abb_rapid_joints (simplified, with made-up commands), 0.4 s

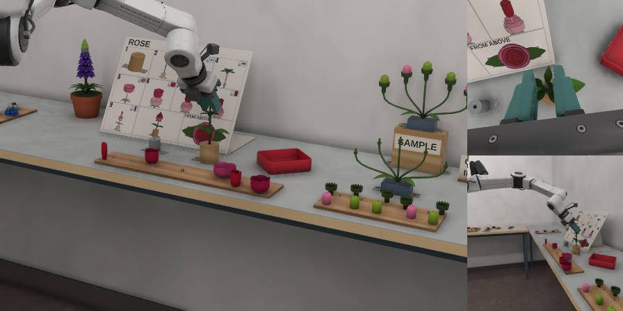R joints -8 102 118 79 -66 -42 110, 953 -293 913, 62 -23 -75, -34 -94 0, 24. Torso joints 384. Camera -987 -633 1424, 94 13 -31, 15 -99 3
MoveAbsJ [-8.5,101.9,117.6,78.9,-66.0,-42.1,110.3], v10, fine, tool0;
g_MoveTo 23.5;
Set_torso [384.1];

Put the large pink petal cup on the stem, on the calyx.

MoveAbsJ [-11.0,104.2,116.8,87.1,-62.4,-44.2,104.4], v100, fine, tool0;
